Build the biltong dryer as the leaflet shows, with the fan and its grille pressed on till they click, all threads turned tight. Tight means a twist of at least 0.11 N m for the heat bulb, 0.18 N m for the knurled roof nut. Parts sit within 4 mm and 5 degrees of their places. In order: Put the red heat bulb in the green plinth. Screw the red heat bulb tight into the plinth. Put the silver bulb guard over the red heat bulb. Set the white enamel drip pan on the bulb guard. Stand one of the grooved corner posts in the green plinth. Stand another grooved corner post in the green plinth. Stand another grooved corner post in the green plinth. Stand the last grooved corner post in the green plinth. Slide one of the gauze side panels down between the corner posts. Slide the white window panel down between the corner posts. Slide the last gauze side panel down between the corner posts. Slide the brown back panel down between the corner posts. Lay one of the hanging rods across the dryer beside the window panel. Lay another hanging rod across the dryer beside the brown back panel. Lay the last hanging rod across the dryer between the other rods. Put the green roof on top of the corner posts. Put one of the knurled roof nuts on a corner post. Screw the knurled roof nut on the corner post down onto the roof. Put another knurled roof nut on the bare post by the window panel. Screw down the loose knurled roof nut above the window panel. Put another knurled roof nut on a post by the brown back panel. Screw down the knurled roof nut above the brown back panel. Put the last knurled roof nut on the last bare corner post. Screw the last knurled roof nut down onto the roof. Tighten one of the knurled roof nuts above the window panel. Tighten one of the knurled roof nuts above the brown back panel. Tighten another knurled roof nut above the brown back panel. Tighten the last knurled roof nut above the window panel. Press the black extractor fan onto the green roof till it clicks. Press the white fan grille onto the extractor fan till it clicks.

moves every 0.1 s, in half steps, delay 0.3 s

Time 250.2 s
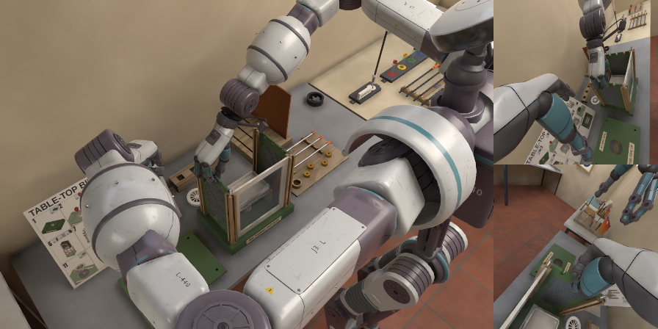C549 R475741448498600498425497434000t522547653i530567654m506567655e571638536 L440703413500600500494500400119t522514652i530370654m506370654e492636292

hold
hold
hold
R500500500
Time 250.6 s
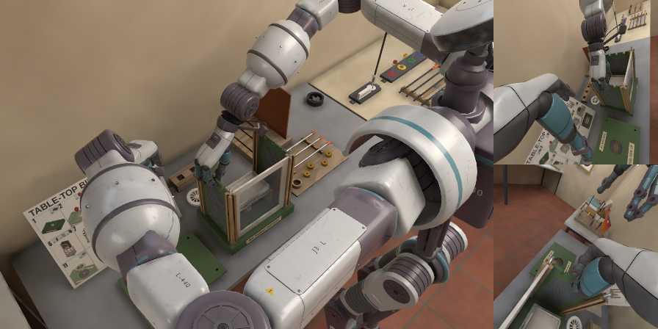C549 R475743448497600498425497434000t522547653i530567654m506567655e570639536 L440703413500600500494500400119t522514652i530370654m506370654e492636291

hold
hold
hold
hold
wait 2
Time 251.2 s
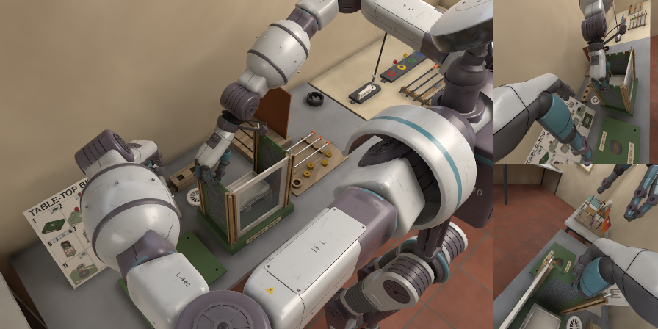C549 R475743448497600498425497434000t522547653i530567654m506567655e570639536 L440703413500600500494500400119t522514652i530370654m506370654e492636291

hold
Rt502516495i499490496m501494498
Rt501505499i500497499m500498499
Rt500499500i500501500m500501500
hold
Ri500501500m500501500
Rt500500499i500501500m500501500
Rt500497500i500503500m500503500
Rt500492500i500508500m500510499
Rt500491500i500509500
Rt500495500i500506500
Rt500499500
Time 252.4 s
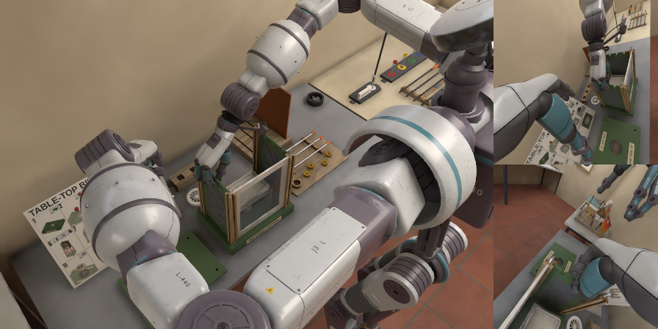C549 R475743448497600498425497434006t522544653i530570655m506569655e570639536 L440703413500600500494500400119t522514652i530370654m506370654e492636291

hold
R500496500
R500484500
R500466500
R500444500
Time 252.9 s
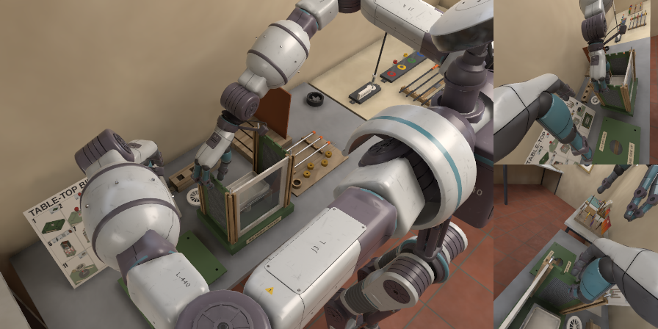C549 R475743448497600498425497434021t522537653i530578655m506579654e570639536 L440703413500600500494500400119t522514652i530370654m506370654e492636291

R499432502e517466506
R501438504e517468506
R505458514e520480511
R512482534e529498524
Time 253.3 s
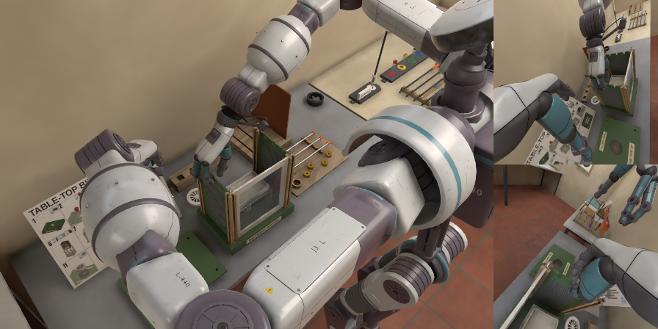C549 R475737448497600498425497434021t522537653i530578655m506579654e572636537 L440703413500600500494500400119t522514652i530370654m506370654e492636291

R520496559e544512538
R531506589e563524554
R540510610e579530562
R544510623501500498500e589536564
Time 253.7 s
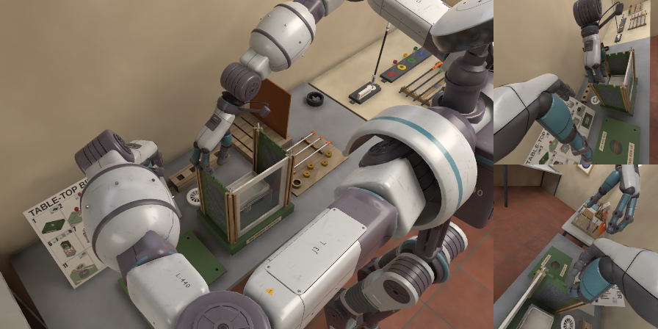C549 R476728451497600498425497434021t522537653i530578655m506579654e576632539 L440703413500600500494500400119t522514652i530370654m506370654e492636291

R547510628e593540562
R547512630e595542556
R545512629e593540547
R545512629501498498500e589538538
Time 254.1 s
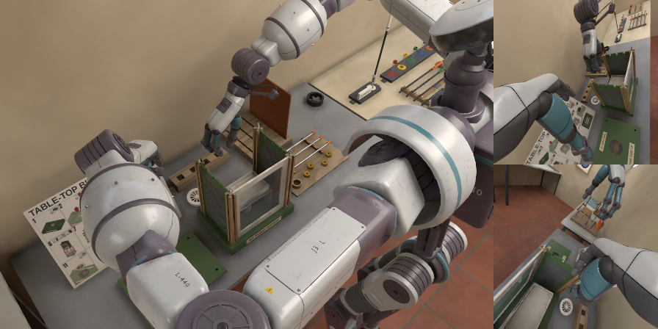C549 R483729472497600498425497434021t522537653i530578655m506579654e591637551 L440703413500600500494500400119t522514652i530370654m506370654e492636291

R545512629e585536532
R545512629501500498500e580534527
R545512629e574532524
R544510631501500498500e570528518
